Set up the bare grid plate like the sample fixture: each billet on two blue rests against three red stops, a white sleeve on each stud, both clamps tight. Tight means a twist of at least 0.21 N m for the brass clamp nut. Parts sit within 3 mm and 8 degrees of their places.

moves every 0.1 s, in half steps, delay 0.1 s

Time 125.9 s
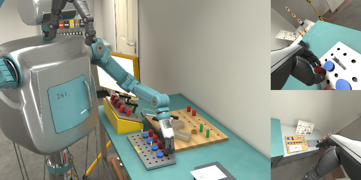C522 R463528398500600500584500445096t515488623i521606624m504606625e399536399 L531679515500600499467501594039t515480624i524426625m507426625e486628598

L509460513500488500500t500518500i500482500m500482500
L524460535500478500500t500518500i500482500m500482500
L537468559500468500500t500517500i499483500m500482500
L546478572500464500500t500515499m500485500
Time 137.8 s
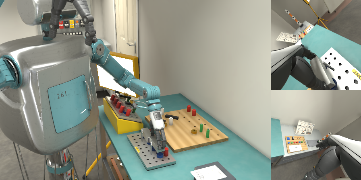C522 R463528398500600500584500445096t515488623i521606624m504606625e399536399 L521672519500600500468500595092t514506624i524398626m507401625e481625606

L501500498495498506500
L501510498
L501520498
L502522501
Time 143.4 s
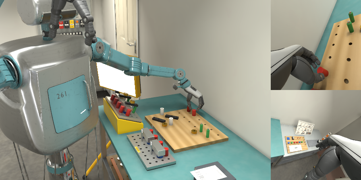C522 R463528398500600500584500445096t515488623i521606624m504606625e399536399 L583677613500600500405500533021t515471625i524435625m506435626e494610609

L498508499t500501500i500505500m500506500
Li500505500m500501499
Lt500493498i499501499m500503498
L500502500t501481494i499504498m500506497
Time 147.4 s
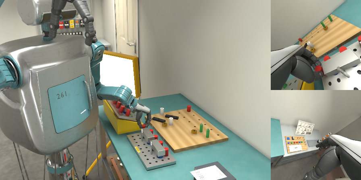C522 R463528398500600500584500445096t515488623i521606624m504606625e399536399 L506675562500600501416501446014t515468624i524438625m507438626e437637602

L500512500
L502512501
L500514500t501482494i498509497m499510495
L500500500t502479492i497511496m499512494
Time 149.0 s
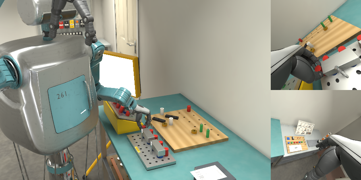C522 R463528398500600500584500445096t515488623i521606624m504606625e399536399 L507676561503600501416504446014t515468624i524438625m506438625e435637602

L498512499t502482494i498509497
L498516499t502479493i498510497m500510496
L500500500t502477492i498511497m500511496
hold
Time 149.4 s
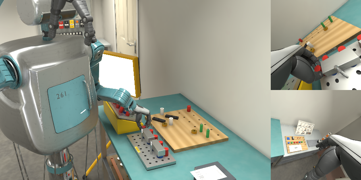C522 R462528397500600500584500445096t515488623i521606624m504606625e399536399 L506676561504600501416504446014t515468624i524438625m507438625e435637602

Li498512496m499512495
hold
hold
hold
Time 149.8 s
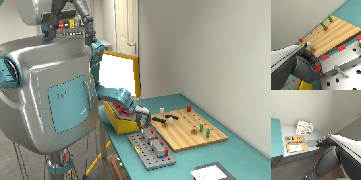C522 R462528398500600500584500445096t515488623i521606624m504606625e399536399 L507676561504600501416504446014t515467624i524439625m506438625e435637602

Lt502482494i498509497m500510496
L499500497t503480493i498510497
L498498499t503477492i498511496m500512495
Lt502481494i498510497m500510496
L499500502t502483495i498509497m500509497
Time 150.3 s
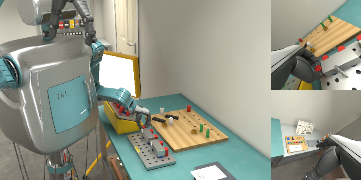C522 R463528398500600500584500445096t515488623i521606624m504606625e399536399 L506676561503600501416503446014t515467624i524438625m506438625e435637602

L499506502
L500510500
L498514499t502480493i498510497m499510496
L500500500t502477492i498511496m499511495
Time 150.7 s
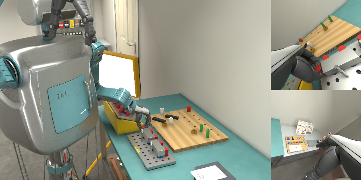C522 R462528398500600500584500445096t515488623i521606624m504606625e399536399 L506677561504600501416504446014t515468624i524439625m506439625e435637602

hold
hold
hold
hold
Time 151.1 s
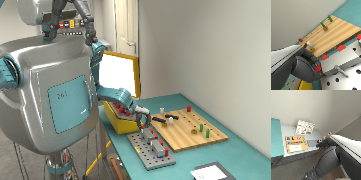C522 R463528398500600500584500445096t515488623i521606624m504606625e399536399 L506677562503600501416504446014t515468624i524439625m506439625e435637602

hold
Lt502483494i498509497m500508497
L500502500
hold
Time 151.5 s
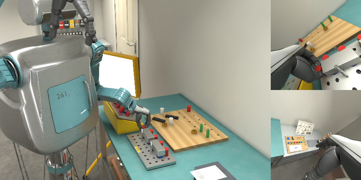C522 R463528398500600500584500445096t515488623i521606624m504606625e399536399 L506677562503600501416504446014t515468624i523438625m506439625e435637602

L498504499
L500504500
L500504500
L500504500
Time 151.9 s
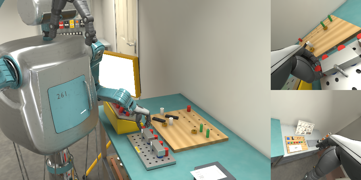C522 R463528398500600500584500445096t515488623i521606624m504606625e399536399 L506677562503600501416504446014t515468624i523438625m506439625e434637602

L500504500
L500504500
L500504500
L500504500
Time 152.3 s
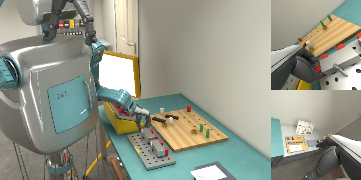C522 R463528398500600500584500445096t515488623i521606624m504606625e399536399 L506678562503600501416504446014t515468624i523438625m506439625e434637602

L500504500
L500504500
L500504500
L500504500
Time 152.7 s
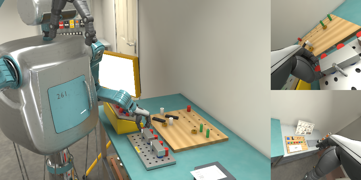C522 R463528398500600500584500445096t515488623i521606624m504606625e399536399 L506679562503600501416504446014t515468624i523438625m506439625e434637602

L500504500t501482494
L500504500t501481494
Lt501479492i499511496m500510496
L500504500t501476491i498512496m500511495
L500502500t502475490i498512495
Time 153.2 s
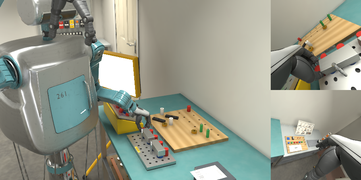C522 R462528398500600500584500445096t515488623i521606624m504606625e399536399 L506679562504600501416504446014t515468624i524439625m506439625e434637602

L500500500
L499500497
L498498499t501481494i498510497m500509497
L500498504t501483495i498509498m500508497
L500500504i498509497
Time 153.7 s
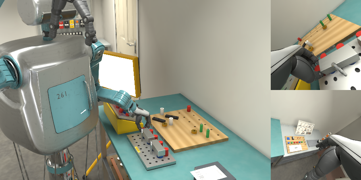C522 R463528398500600500584500445096t515488623i521606624m504606625e399536399 L506679562503600501416504446014t515467624i524438625m506438625e434637602

L500502500
L500504500
hold
L499504502t501480493i499510497m500509496
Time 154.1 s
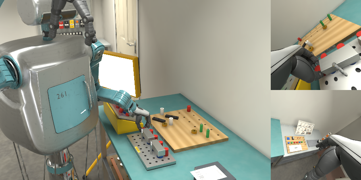C522 R463528397500600500584500445096t515488623i521606624m504606625e399536399 L506679562504600501416504446014t515468625i523438625m506439625e434637602

Lt501477491i499511496m500511495
L502502501t502475490i498513495m500512495
L504500502
hold
L502498496t501478492i498511496m500510496
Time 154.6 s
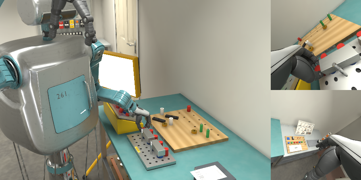C522 R463528398500600500584500445096t515488623i521606624m504606625e399536399 L506679562503600501416503446013t515468624i524439625m506439625e434637602

L503498497t502475490i498512495m500511495
L503500499t501481493i498510497m500509496
L502502501t501483494i498508497m500508497
L503504499t501480493i498509497m500509496
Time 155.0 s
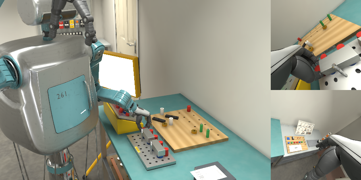C522 R463528398500600500584500445096t515488623i521606624m504606625e399536399 L507679562503600501416503446014t514468624i524439625m506439625e434637601

L501506498t501481494
L502504501t502478492i498510496m500510496
L501504503t503476491i498511496m499511496
Lt503474490i498512496
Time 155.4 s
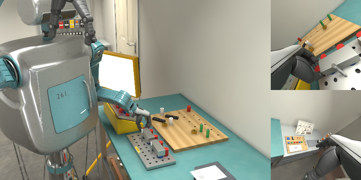C522 R462528398500600500584500445096t515488623i521606624m504606625e399536399 L507680562503600501416503446014t514468624i523439624m507439625e434637601

hold
L500504500m500511495
hold
L500502500
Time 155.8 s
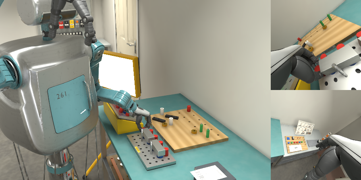C522 R462528397500600500584500445096t515488623i521606624m504606625e399536399 L507680562503600501416504446014t514468624i524439625m506439625e434637601

L499500497
hold
L497498497t503480493i498509496m500509496
L495498498t502483494i498508497m500508497
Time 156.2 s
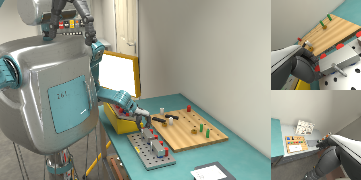C522 R463528398500600500584500445096t515488623i521606624m504606625e399536399 L507679561503600501416504446014t514468624i524439625m506439625e434637601

L496500498
L498504499t502480493i498510497m500509496
L499506497t503477492i498511496m499511496
L499506497t503475490i498513495m499512495
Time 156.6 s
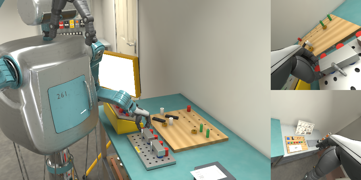C522 R463528398500600500584500445096t515488623i521606624m504606625e399536399 L506680561504600502416504446014t515468624i523438625m507438625e434637601

L500506500
L500506500t503476491
hold
hold
L500504500
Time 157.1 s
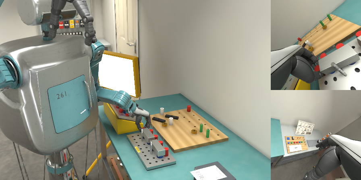C522 R462528398500600500584500445096t515488623i521606624m504606625e399536399 L506680561504600501416504446013t514467624i524439625m506438625e434637601

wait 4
L498504499
L498502499
L497500501
L496500500
L497500501
L498498504
